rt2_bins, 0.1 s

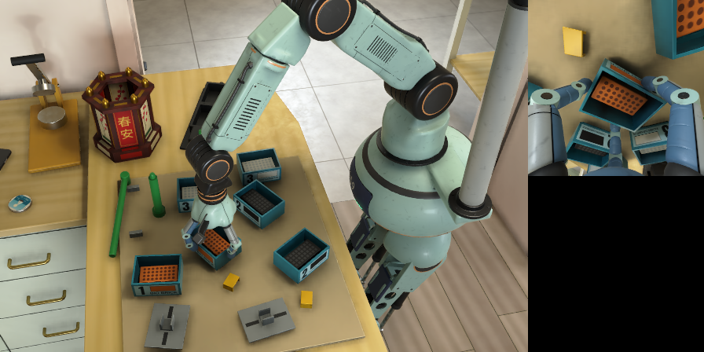R 470 137 51, 0 0 -100, 56 -83 0, 81, tips 0 -46 146, 43 24 146, -44 24 146. Base. Camera 524 940 1046, -14 -70 -70, -98 19 1

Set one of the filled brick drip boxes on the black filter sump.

0 128 128 132 128 128 128 137 128 128 128 128 128 128 128 128 128 128 128 128
